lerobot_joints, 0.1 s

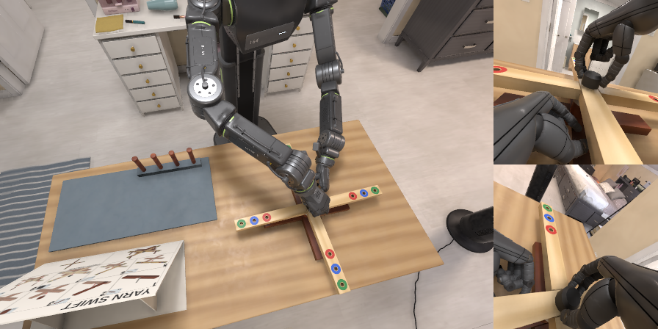R joints 78 28 -88 56 87 -46 -7, 689 -153 95, -1 -2 -100, 83 56 -2, 25, tips 12 20 104, 21 59 105, 5 57 105, -9 34 55, -18 33 50. L joints 41 -1 -44 54 50 -26 41, 632 -123 30, 1 -82 -57, -100 -1 0, 5, tips 13 -27 104, 13 -52 105, 5 -37 62, -8 -34 55, -18 -33 50. Torso joints 739. Base. Camera 798 -442 767, -43 23 -88, 45 89 1
{"right_j1.pos": 78.4, "right_j2.pos": 27.7, "right_j3.pos": -88.1, "right_j4.pos": 56.2, "right_j5.pos": 86.7, "right_j6.pos": -45.5, "right_j7.pos": -6.8, "right_grip.pos": 31, "right_thumb_x.pos": 11.6, "right_thumb_y.pos": 20.2, "right_thumb_z.pos": 104.4, "right_index_x.pos": 20.6, "right_index_y.pos": 58.7, "right_index_z.pos": 105.1, "right_middle_x.pos": 5.1, "right_middle_y.pos": 57.0, "right_middle_z.pos": 104.7, "right_ring_x.pos": -8.6, "right_ring_y.pos": 33.8, "right_ring_z.pos": 54.8, "right_little_x.pos": -17.9, "right_little_y.pos": 32.6, "right_little_z.pos": 49.5, "left_j1.pos": 41.2, "left_j2.pos": -0.9, "left_j3.pos": -44.4, "left_j4.pos": 54.3, "left_j5.pos": 50.2, "left_j6.pos": -26.5, "left_j7.pos": 40.9, "left_grip.pos": 7, "left_thumb_x.pos": 13.3, "left_thumb_y.pos": -26.7, "left_thumb_z.pos": 104.1, "left_index_x.pos": 13.1, "left_index_y.pos": -52.2, "left_index_z.pos": 105.2, "left_middle_x.pos": 5.3, "left_middle_y.pos": -36.9, "left_middle_z.pos": 62.4, "left_ring_x.pos": -8.1, "left_ring_y.pos": -33.7, "left_ring_z.pos": 55.1, "left_little_x.pos": -18.1, "left_little_y.pos": -32.9, "left_little_z.pos": 49.8, "t1.pos": 739.0, "forward.pos": 0.0, "left.pos": 0.0, "turn_left.pos": 0.0}

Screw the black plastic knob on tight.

{"right_j1.pos": 81.6, "right_j2.pos": 26.9, "right_j3.pos": -95.8, "right_j4.pos": 66.0, "right_j5.pos": 58.0, "right_j6.pos": -52.1, "right_j7.pos": 52.7, "right_grip.pos": 9, "right_thumb_x.pos": 16.6, "right_thumb_y.pos": 55.2, "right_thumb_z.pos": 89.4, "right_index_x.pos": 17.6, "right_index_y.pos": 39.7, "right_index_z.pos": 99.1, "right_middle_x.pos": 4.1, "right_middle_y.pos": 43.0, "right_middle_z.pos": 98.7, "right_ring_x.pos": -8.6, "right_ring_y.pos": 33.5, "right_ring_z.pos": 52.2, "right_little_x.pos": -16.9, "right_little_y.pos": 32.6, "right_little_z.pos": 47.5, "left_j1.pos": 41.3, "left_j2.pos": -1.1, "left_j3.pos": -44.6, "left_j4.pos": 53.5, "left_j5.pos": 50.6, "left_j6.pos": -26.2, "left_j7.pos": 40.3, "left_grip.pos": 8, "left_thumb_x.pos": 7.4, "left_thumb_y.pos": -25.9, "left_thumb_z.pos": 103.8, "left_index_x.pos": 12.1, "left_index_y.pos": -52.2, "left_index_z.pos": 105.2, "left_middle_x.pos": 5.2, "left_middle_y.pos": -36.9, "left_middle_z.pos": 61.9, "left_ring_x.pos": -8.1, "left_ring_y.pos": -33.7, "left_ring_z.pos": 56.0, "left_little_x.pos": -18.0, "left_little_y.pos": -32.9, "left_little_z.pos": 49.8, "t1.pos": 738.6, "forward.pos": 0.0, "left.pos": 0.0, "turn_left.pos": 0.0}
